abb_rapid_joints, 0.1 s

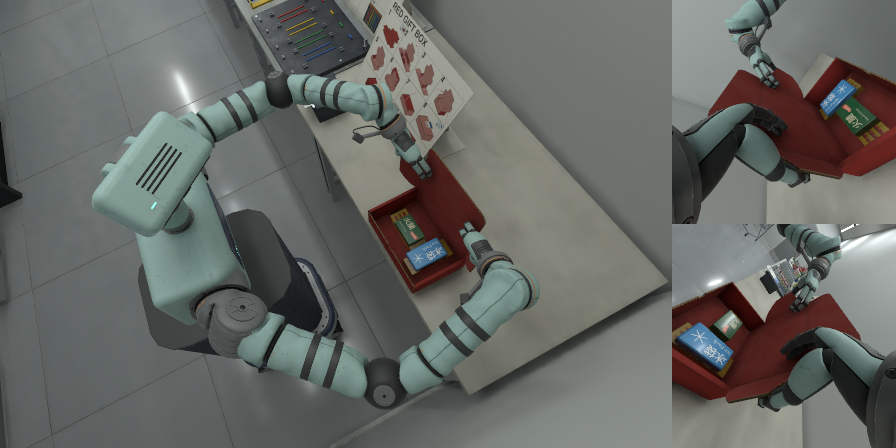R joints 63 61 -27 71 138 -95 -40, 596 -288 1042, 25 16 -96, 12 97 19, 62, tips 11 1 104, 17 76 106, 4 75 105. L joints 84 34 -51 79 103 -66 -8, 590 -46 1042, 26 -15 -95, -17 97 -20, 61, tips 12 -1 104, 18 -75 105, 4 -74 105. Torso joints 229. Base. Camera 281 -440 1859, 7 39 -92, 90 -42 -11
T_ROB_R: MoveAbsJ [63.4,61.4,-26.6,71.4,138.2,-95.0,-39.5], vmax, fine, tool0;
T_ROB_R: g_MoveTo 61.8;
T_ROB_R: Set_thumb [11.2,0.9,104.0];
T_ROB_R: Set_index [17.4,75.8,105.6];
T_ROB_R: Set_middle [4.0,74.8,105.0];
T_ROB_L: MoveAbsJ [84.3,33.5,-51.2,79.0,103.0,-66.2,-8.0], vmax, fine, tool0;
T_ROB_L: g_MoveTo 60.8;
T_ROB_L: Set_thumb [11.5,-1.4,103.9];
T_ROB_L: Set_index [17.7,-75.2,105.2];
T_ROB_L: Set_middle [3.9,-74.3,104.9];
Set_torso [229.2];
Set_base [0.0,0.0,0.0];

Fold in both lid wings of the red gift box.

T_ROB_R: MoveAbsJ [57.2,63.1,-23.6,78.0,135.5,-83.3,-32.9], vmax, fine, tool0;
T_ROB_R: g_MoveTo 59.5;
T_ROB_R: Set_thumb [13.7,3.5,105.0];
T_ROB_R: Set_index [17.4,76.1,104.7];
T_ROB_R: Set_middle [3.2,75.3,105.1];
T_ROB_L: MoveAbsJ [81.6,34.9,-52.0,85.4,91.4,-57.7,7.9], vmax, fine, tool0;
T_ROB_L: g_MoveTo 59.8;
T_ROB_L: Set_thumb [13.6,-3.9,105.0];
T_ROB_L: Set_index [17.7,-75.4,105.2];
T_ROB_L: Set_middle [3.1,-76.4,105.9];
Set_base [0.0,-0.1,0.0];
